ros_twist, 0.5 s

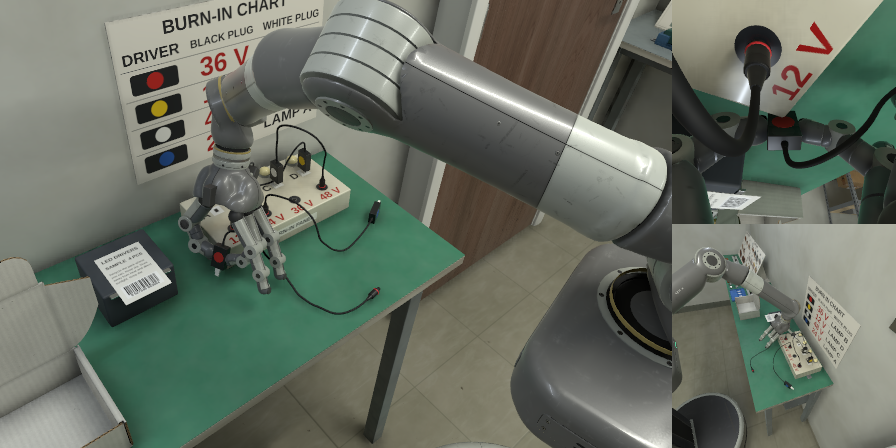R 667 120 43, -13 32 -94, -96 -26 5, 21, tips 0 -24 157, 30 101 173, 0 20 159, -30 102 173. Base. Camera 137 560 754, 42 -61 -67, -78 -62 8

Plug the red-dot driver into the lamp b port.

twist: {linear: {x: 0.005, y: -0.039, z: 0.194}, angular: {x: -0.14, y: -0.05, z: -0.17}}
gripper: {position: 0.005}
thumb: {thumb_x: 0.000, thumb_y: 0.004, thumb_z: -0.002}
index: {index_x: 0.000, index_y: -0.014, index_z: 0.005}
middle: {middle_x: 0.000, middle_y: -0.007, middle_z: -0.004}
ring: {ring_x: 0.000, ring_y: -0.014, ring_z: 0.006}
cmd_vel: {linear: {x: 0.000, y: 0.000}, angular: {z: 0.000}}
